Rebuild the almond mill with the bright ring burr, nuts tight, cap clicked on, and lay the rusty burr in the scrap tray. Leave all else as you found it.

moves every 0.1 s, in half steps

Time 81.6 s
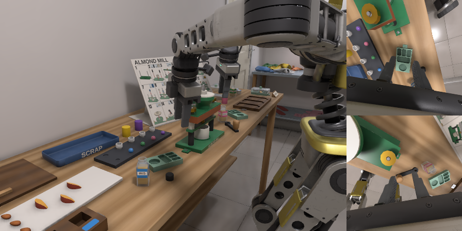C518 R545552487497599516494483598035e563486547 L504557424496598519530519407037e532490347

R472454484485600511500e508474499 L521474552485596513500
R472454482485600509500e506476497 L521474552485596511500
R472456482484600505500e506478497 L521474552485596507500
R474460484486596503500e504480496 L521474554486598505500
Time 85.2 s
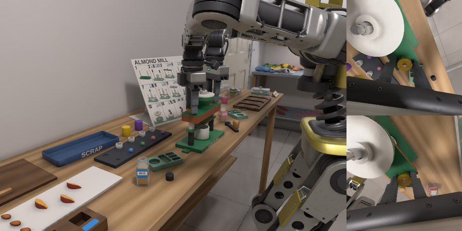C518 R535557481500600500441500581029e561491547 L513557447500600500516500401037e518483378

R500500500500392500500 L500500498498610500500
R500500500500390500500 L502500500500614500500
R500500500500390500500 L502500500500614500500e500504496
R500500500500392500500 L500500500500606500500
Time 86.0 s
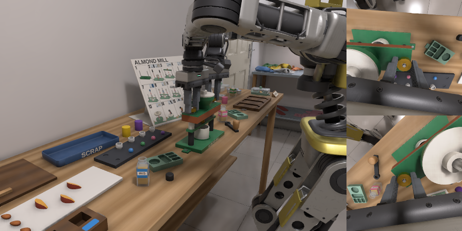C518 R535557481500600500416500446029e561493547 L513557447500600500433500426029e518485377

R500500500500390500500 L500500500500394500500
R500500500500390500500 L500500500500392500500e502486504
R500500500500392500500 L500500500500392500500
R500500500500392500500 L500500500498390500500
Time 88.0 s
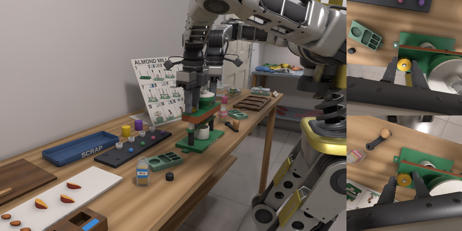C518 R535557481500600500481500402037e561494547 L513557447500600500554500584029e520476380

R500500500500616500500 L500500500498392500500e505480508
R500500500500616500500 L500500500500390500500
R500500500500616500500e500490498 L500500500498390500500
R500500500500616500500 L500500500498392500500
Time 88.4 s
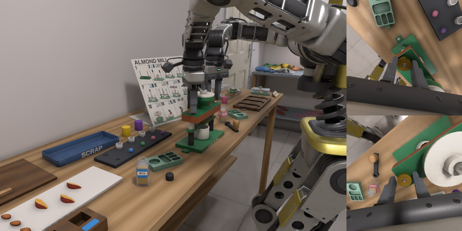C518 R535557481500600500419500441037e561493547 L513557447500600500487500599029e521472382

R500500500500616500500 L500500500498392500500
R500500500500616500500 L500500500498390500500e507476513
R500500500500616500500 L500500500498390500500
R500500500500616500500 L500500500498398500500
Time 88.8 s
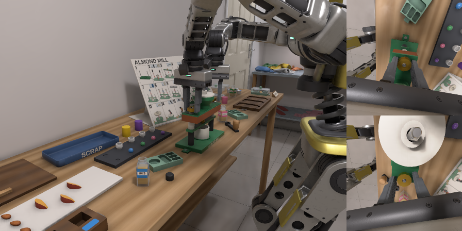C518 R535557481500600500406500533037e561492547 L513557447500600500414500551029e522468384

R500500500500616500500 L500500500500436500500
R500500500500616500500e502490502 L500500500500484500510
R500500500500616500500 L500500500500544500508
R500500500500618500500 L500500500500592500500
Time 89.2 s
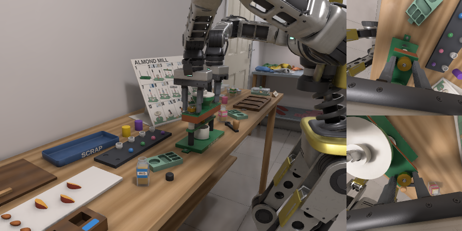C518 R535557481500600500463501593037e561491547 L513557447500600500417500555037e522467384

R500500500500618500500 L498500500500612500500
R500500500502616500500e500488498 L500500500500616500500e493518491
R500500500502616500500 L500500500500616500500
R500500500500616500500 L500500500500616500500
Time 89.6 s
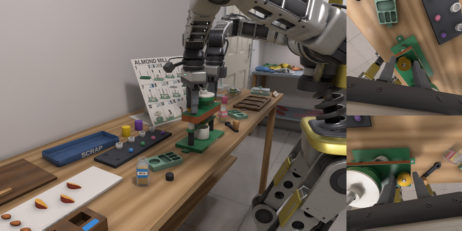C518 R535557481500600500547500588037e561489547 L513557447500600500487500599037e521472382

R500500500500616500500 L500500500500616500500
R500500500500616500500 L500500500500616500500e497514492
R500500500500616500500e499488494 L500500500500616500500
R500500500500608500500 L500500500500616498500
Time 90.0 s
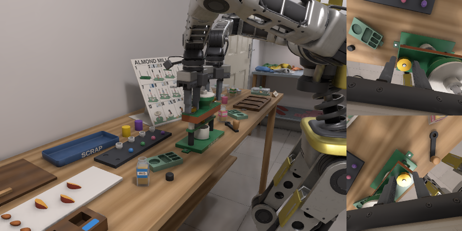C518 R535557481500600500597500523037e562488546 L513557447500600500566500575037e520475380

R500500500500568500500 L500500500500616498500
R500500500500518500482 L500502500500616500500
R500500500500456500500 L500500500500616500500e498510496
R500500500500410500500 L500500498500616500500
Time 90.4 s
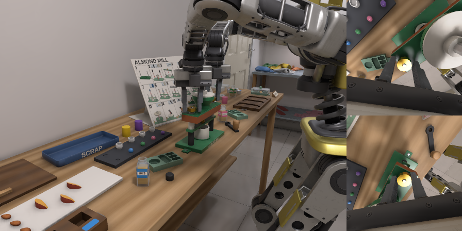C518 R535557481500600500597500526029e562487546 L513557447500600500600500499037e519479379

R500500500500388500500 L500498500502616500500
R500500500500384500500 L500500500500616500500e498510496
R502500500500382500500 L500502500500616500500
R502500500500384500500 L500500502500616500500
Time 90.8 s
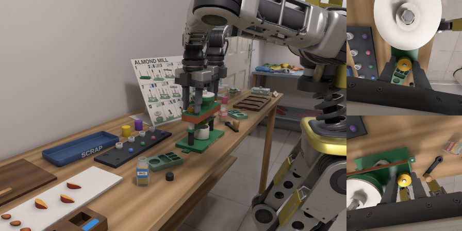C518 R535557481500600500553500585029e562490547 L513557447500600500572500431037e518481378

R502500500500384500500 L500500500500616500500e498510498
R502500500500384500500 L500500500500618500500
R502500500500384500500e500500500 L500500500500618498500
R502500500500382500500 L500500500500616498500
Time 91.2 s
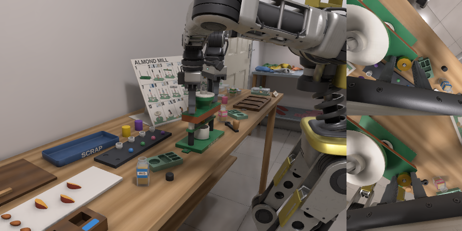C518 R535557481500600500461500592029e561491547 L513557447500600500483500401037e518484377

R502500500500382500500 L502500500500616500500e500502498
R502500500500384500500 L502500500500616500500
R502500500500384500500 L500500500500616500500
R500500500500384500500 L500500500500608500500
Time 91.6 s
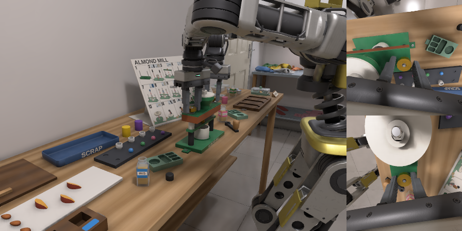C518 R535557481500600500409500540029e561492547 L513557447500600500421500439037e518486377

R500500500500384500500 L500500500500568500500
R500500500500384500500e500500500 L500500500500518500482
R500500500500384500500 L500500500500456500500e502488500
R500500500500382500500 L500498500500408502500
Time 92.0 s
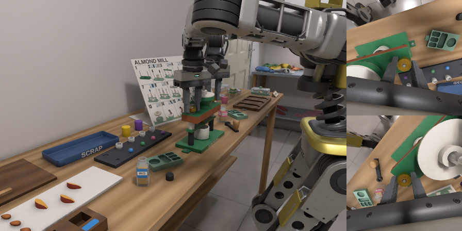C518 R535557481500600500415500448029e561493547 L513557447500600500417500445029e517486377

R500500500500382500500 L500498500500388502500
R500500500500384500500 L500498500500384500500
R500500500500384500500 L500498500500384500500e502488502
R500500500500384500500 L500498500500384500500
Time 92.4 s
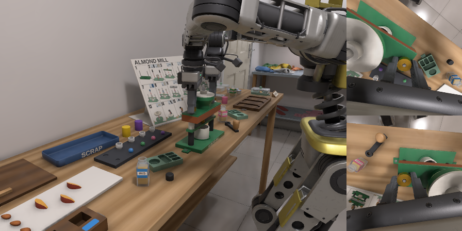C518 R535557481500600500484500401029e561494547 L513557447500600500487500401029e518484377

R500500500500384500500 L500498500500384500500
R500500500500384500500 L500498500500384500500
R500500500500384500500e500498500 L500498500500384500500e503484506
R500500500500392500500 L500498500500390500500
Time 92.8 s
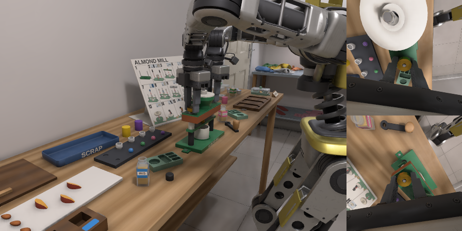C518 R535557481500600500564500423029e561495547 L513557447500600500566500425029e518482378

R500500500500430500500 L500498500500430500500
hold
L500498500500496500500
hold
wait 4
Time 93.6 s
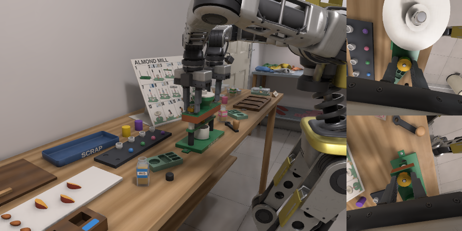C518 R535557481500600500578500438029e561495547 L513557447500600500580500440029e518481378

L500496500
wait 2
L502496500500452500500
R500500500500506500510 L502496500500404500500
R500500500500546500508 L502496500500386500500e505482506
